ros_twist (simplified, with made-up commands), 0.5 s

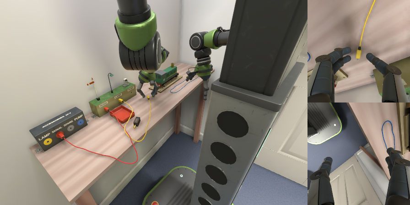R 177 -243 84, 28 -17 -94, 89 -32 32, 126, tips 0 -75 146, 12 74 147, -12 74 147. L 385 -80 33, 7 -5 -100, 47 88 -1, 36, tips 0 27 146, 12 -26 147, -12 -26 147. Base. Camera -183 396 464, 62 -56 -55, -69 -72 -5

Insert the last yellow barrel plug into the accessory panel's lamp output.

right_twist: {linear: {x: 0.000, y: 0.000, z: 0.000}, angular: {x: 0.00, y: 0.00, z: 0.00}}
right_gripper: {position: 0.126}
right_thumb: {thumb_x: 0.000, thumb_y: 0.000, thumb_z: 0.000}
right_index: {index_x: 0.000, index_y: 0.000, index_z: 0.000}
right_middle: {middle_x: 0.000, middle_y: 0.000, middle_z: 0.000}
left_twist: {linear: {x: 0.000, y: -0.002, z: -0.020}, angular: {x: 0.03, y: 0.04, z: -0.01}}
left_gripper: {position: 0.018}
left_thumb: {thumb_x: 0.000, thumb_y: -0.015, thumb_z: 0.000}
left_index: {index_x: 0.000, index_y: 0.014, index_z: 0.000}
left_middle: {middle_x: 0.000, middle_y: 0.014, middle_z: 0.000}
cmd_vel: {linear: {x: 0.000, y: 0.000}, angular: {z: 0.000}}
